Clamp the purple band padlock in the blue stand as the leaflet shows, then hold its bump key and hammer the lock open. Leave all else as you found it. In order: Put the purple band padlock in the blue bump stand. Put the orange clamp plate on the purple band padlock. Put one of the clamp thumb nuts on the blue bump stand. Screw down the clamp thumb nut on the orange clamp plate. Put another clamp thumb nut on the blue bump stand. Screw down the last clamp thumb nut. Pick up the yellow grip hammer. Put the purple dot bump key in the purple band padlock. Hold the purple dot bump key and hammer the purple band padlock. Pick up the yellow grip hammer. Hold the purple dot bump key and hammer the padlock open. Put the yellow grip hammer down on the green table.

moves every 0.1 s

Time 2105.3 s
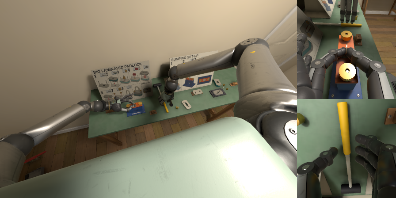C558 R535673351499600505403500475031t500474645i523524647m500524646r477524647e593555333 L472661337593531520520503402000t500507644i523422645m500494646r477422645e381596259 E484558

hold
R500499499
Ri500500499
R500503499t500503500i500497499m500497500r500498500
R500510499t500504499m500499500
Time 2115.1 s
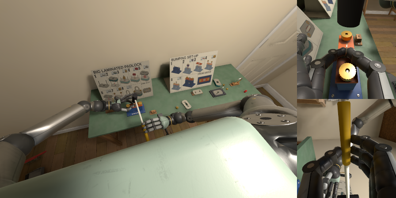C558 R496644290408482466521402495011t500484645i523514647m500513647r477512646e616593300 L472661337593531520520503402000t500508644i523422645m500493646r477422645e381596259 E484558

Lm500499500
hold
Lt500500499m500500499
Lt500503499m500498499
Lt500506500i500492496m500495500r500492496
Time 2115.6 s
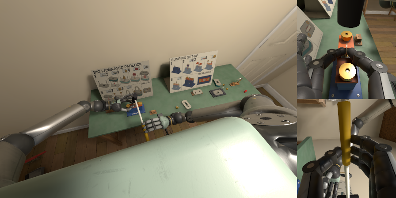C558 R496644290408482466521402495011t500484645i523514647m500513647r477512646e616593300 L472661337593531520520503402002t500511644i523422645m500491646r477422645e381596259 E484558

Lt500507500i500484491m500494500r500484491
Lt500505501i500483490m500496501r500483490
L500499498500499500500t500502501i500485490r500485490
L501500497500492500500i500490492r500490492e495503487
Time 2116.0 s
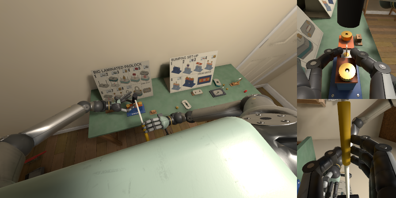C558 R496644290408482466521402495011t500484645i523514647m500513647r477512646e616593300 L472661337592531522522503403012t500516645i523403634m500486647r477403634e381596259 E484558

L501500496500486500500i500494495r500494495
L500499496501490500500i500496497r500496497
hold
hold
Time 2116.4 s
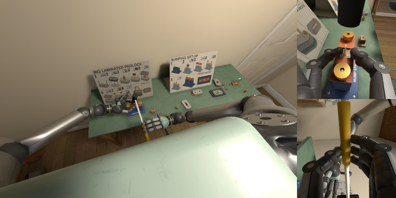C558 R496644290408482466521402495011t500484645i523514647m500513647r477512646e616593300 L472661337589531533533504406012t500516645i523397629m500486647r477398629e379598252 E484558

L500499501
L500499500r500499499
hold
L499499498500500499500
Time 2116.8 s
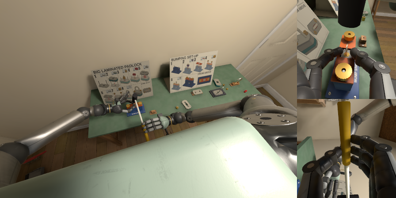C558 R496644290408482466521402495011t500484645i523514647m500513647r477512646e616593300 L472661337589531533533504406012t500516645i523398629m500486647r477399630e379598252 E484558

Ri500484493r500489496 L498499498500500498500
hold
hold
R500499499
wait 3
L499500499
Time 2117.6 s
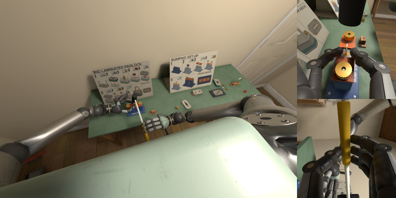C558 R496644290408482466521402495011t500484645i523514647m500513647r477513646e616593300 L471661337590529533533503406012t500516645i523398629m500486647r477399630e379599252 E484558

hold
hold
hold
Lt500496500m500504500
Lt500495500m500506500
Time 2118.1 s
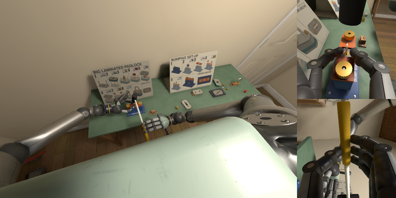C558 R496644290408482466521402495011t500484645i523514647m500513647r477513646e616593300 L471661337590529533533503406009t500514645i523398629m500488647r477399630e379599252 E484558

Lt500495500
Lt500495500m500506500
Lt500495500m500506500
Lt500497500m500502500
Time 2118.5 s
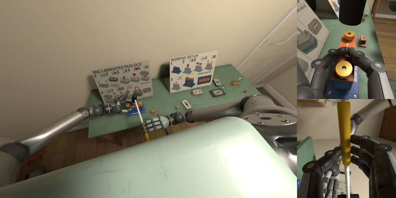C558 R496644290408482466521402495011t500484645i523514647m500513647r477513646e616593300 L471661337590529533533503406000t500510645i523398629m500493648r477399630e379599252 E484558

Lt500496498m500507496r500500499
Lt500491495i500504503m500515491r500503502
Lt500486492i500507506m500522487r500505504
L500499499r500506504
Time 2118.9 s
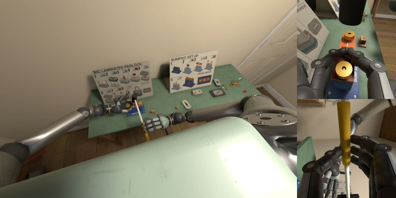C558 R496644290408482466521402495011t500484645i523514647m500513647r477513646e616593300 L471661337590529533533503406000t500508644i523402633m500494646r477406636e379599252 E484558

Lt500486493i500506505m500522488r500504503
Li500506505m500523487r500503502
Li500506504
Lt500486493i500505503m500524487
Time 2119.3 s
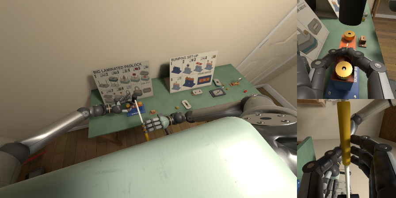C558 R496644290408482466521402495011t500484645i523514647m500513647r477513646e616593300 L471661337590529533533503406000t500508644i523409639m500494646r477413641e379599252 E484558

Li500504502r500498499
L499498499i500505503m500524486
Li500506504
hold
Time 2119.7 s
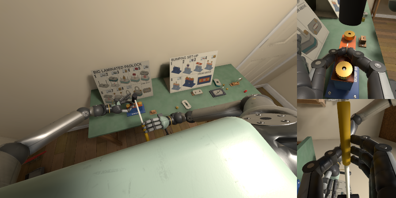C558 R496644290408482466521402495011t500484645i523514647m500513647r477513646e616593300 L471661337590529533533503406000t500508644i523415642m500494646r477411640e379599252 E484558

hold
L499500499i500500499
L499501499
Lt500485492i500500499
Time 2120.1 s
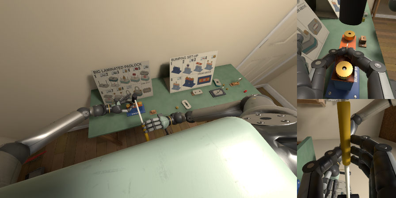C558 R496644290408482466521402495011t500484645i523514647m500513647r477513646e616593300 L471661337590529533533503406000t500508644i523417643m500494646r477411640e379599252 E484558

Li500504502
L499499499i500506503
L499498499
hold
hold
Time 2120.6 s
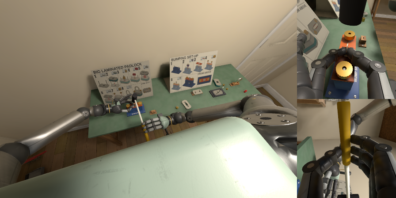C558 R496644290408482466521402495011t500484645i523514647m500513647r477513646e616593300 L471661337590529533533503406000t500508644i523423645m500494646r477411640e379599252 E484558

hold
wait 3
L499499501500504500500
L499499501500508500500
L499498501500507500500
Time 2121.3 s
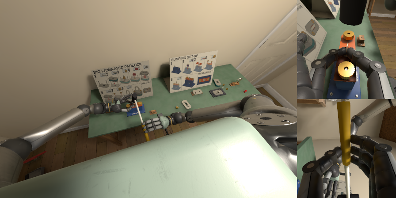C558 R496644290408482466521402495011t500484645i523514647m500513647r477513646e616593300 L471661337592529526527503404000t500508644i523423645m500494646r477411640e380598255 E484558

hold
hold
hold
L499499500500503500500
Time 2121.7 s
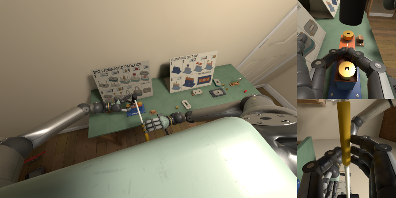C558 R496644290408482466521402495011t500484645i523514647m500513647r477513646e616593300 L471661338592529525525503403000t500508644i523423645m500494646r477411640e380597257 E484558

L499499500500505499500
L499499500500504500500
hold
hold
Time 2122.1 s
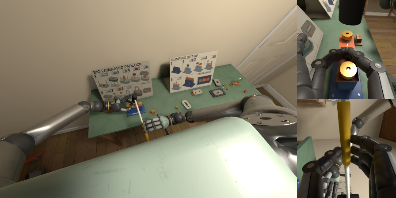C558 R496644290408482466521402495011t500484645i523514647m500513647r477513646e616593300 L471661338593529520521502402000t500508644i523423645m500495646r477411640e381596259 E484558

L499498500500501500500
L499498500500502500500
hold
hold
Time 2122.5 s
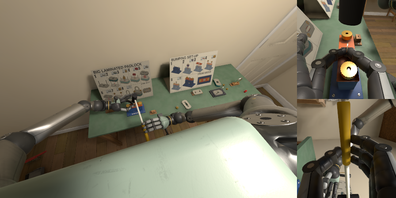C558 R496644290408482466521402495011t500484645i523514647m500513647r477513646e616593300 L471661338594529519519502402000t500508644i523423645m500495646r477411640e381596260 E484558

Rt500522491i500483492
hold
R499495498502500501500
R499474495508501504500
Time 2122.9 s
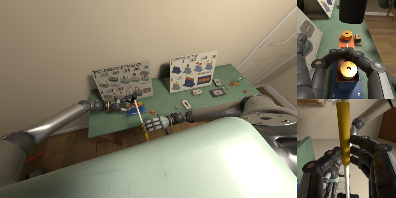C558 R496642290408481466522403493012t500482646i523513646m500512646r477511646e616593300 L471661338594529519519502402000t500508644i523423645m500495646r477411640e381596260 E484558

R498450492516501508500i500485493m500488495r500491496
R490431494523502510500
R484430498523503509500
R492486498505501502500e499496505
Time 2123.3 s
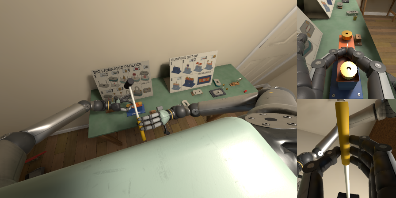C558 R492616288409480463533412465012t500482646i523512645m500512646r477512646e622582301 L471661338594529519519502402000t500508644i523423645m500495646r477411640e381596261 E484558

R505551497484498495500t500525488i500487494m500489496r500492497
R512584501473496491500
R513588507472495491500 Lm500523487
R512587510473496490500
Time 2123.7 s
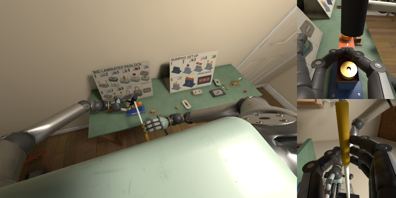C558 R497651290409478465522402503011t500482646i523512645m500512646r477512646e614596300 L471661338594529519519502402000t500508644i523423645m500495646r477411640e381596260 E484558

R511563508480497492500
R510499501500500499500t500524489i500490496r500486495
R509438494519503506500i500496499r500478491
R509415491526504508500i500494498r500482493e539441509
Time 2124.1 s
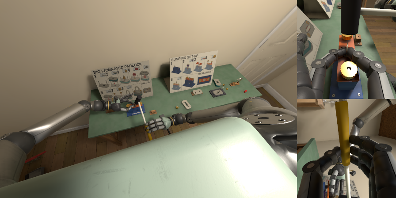C558 R501644290409479465524403496012t500482646i523513646m500512646r477511645e615596298 L471661338594529519519502402000t500508644i523423645m500495646r477411640e382596260 E484558

R497450494i500487495r500490496 L499498500
R480507498498499499500i500486494r500492497
R478528500491498498500
R489514501
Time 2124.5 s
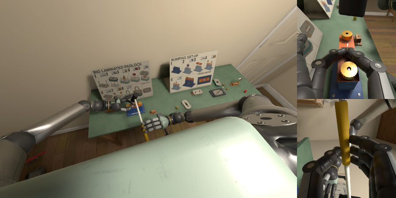C558 R495644290409479465524403496012t500482646i523512645m500512646r477512646e615594301 L471661338594529519519502402000t500509644i523423645m500495646r477411640e382596261 E484558

R498502499499500500500
L499498499501500500500
hold
L499499500
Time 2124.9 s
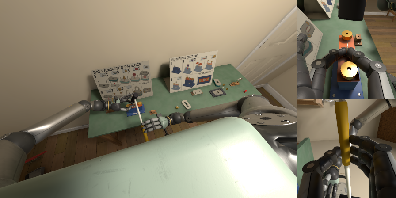C558 R495644290409479465524403496012t500482646i523512645m500512646r477512646e614595300 L471661338594529519519503402000t500509644i523423645m500495646r477411640e381596261 E484558

Ri500488495r500490496 L499499500500501500500
L499498501500503500500
L499498501500503500500
hold
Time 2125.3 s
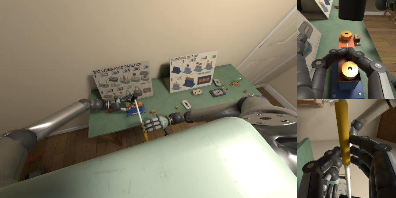C558 R495644290409479465524403496012t500482646i523512645m500512646r477512646e614595300 L471661338594529516516502401000t500509644i523423645m500495646r477411640e382595263 E484558

Lm500522488
hold
R500499499501500499500
R501481497507502494500
R503456494516503486500
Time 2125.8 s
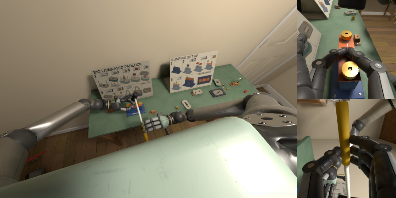C558 R496638289407488466517402489012t500482646i523512645m500512646r477512646e617591301 L471661338594529515515502401000t500509644i523423645m500495646r477411640e382595263 E484558

R498436493523504488500
R488422495527504498500
R487453497516502502500t500525488
R498520497494499498500e492510507
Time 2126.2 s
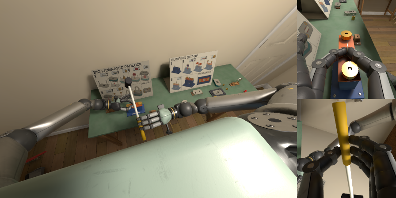C558 R492617288405502469510407464011t500483646i523512645m500512646r477513646e628572299 L471661338594529516516503401000t500509644i523423645m500495646r477411640e382595263 E484558

R508572501477497493500i500490496r500488496e480531512
R513589507471496491500
R513588511472495491500
R512583511474496491500
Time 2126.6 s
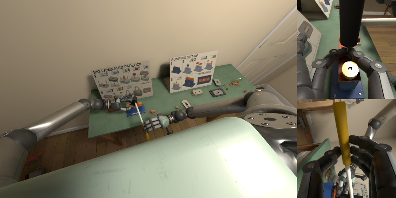C558 R498654291408500462498400505012t500483646i523510645m500513647r477516647e617588303 L471661338594529516516502401000t500509644i523423645m500495646r477411640e382595263 E484558

R510526505492499497500
R510456496514502503500i500496499m500487495r500477491
R511416491526504507500e543441489
R502435490520503506500i500490497r500486494e527460491
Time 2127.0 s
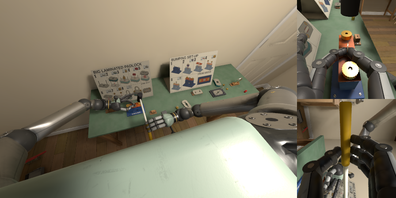C558 R502637290406502465503401486011t500483645i523514646m500513647r477511646e623580300 L471661338594529516516502401000t500509644i523423645m500495646r477411640e382595263 E484558

R484491496502501501500i500485494r500492497e494504505
R476525501492499498500 Lt500483491m500521488
R484520501493499499500i500487495r500489496
hold
